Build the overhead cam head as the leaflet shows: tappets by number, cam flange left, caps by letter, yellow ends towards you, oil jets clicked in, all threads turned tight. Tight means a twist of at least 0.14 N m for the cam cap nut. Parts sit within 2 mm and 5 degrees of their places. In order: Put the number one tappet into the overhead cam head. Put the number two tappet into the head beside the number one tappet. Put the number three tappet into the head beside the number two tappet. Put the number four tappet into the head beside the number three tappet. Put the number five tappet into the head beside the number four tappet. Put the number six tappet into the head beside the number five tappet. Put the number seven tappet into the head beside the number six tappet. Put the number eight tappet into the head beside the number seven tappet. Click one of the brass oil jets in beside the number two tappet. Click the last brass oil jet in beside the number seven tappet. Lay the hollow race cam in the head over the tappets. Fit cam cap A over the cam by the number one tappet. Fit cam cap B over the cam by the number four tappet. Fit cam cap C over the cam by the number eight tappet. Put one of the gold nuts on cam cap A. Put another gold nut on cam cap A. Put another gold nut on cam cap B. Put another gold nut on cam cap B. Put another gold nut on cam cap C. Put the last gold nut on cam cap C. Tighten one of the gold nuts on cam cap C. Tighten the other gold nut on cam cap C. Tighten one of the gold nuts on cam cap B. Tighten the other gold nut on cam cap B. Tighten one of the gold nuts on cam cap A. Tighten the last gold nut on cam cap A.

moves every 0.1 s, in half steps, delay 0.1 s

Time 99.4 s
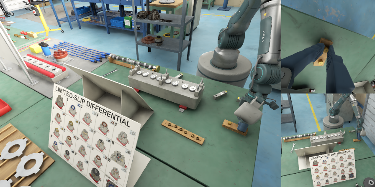C540 R601652359484596477447472420013e623521440

R496416505
R489404513
R480402524
R469414542
R457428557
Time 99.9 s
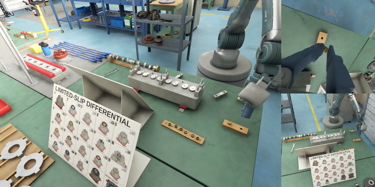C540 R599630362485596477447472420013e624513453

R446450573498500501500
R439470580
R437486584
R437492584500502503500
R438496586
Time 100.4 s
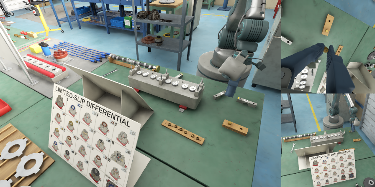C540 R585618381485596475448471420013e624507472

R437496587500500503500
R435496585
R437496584
R437496584500502503500
R437498587
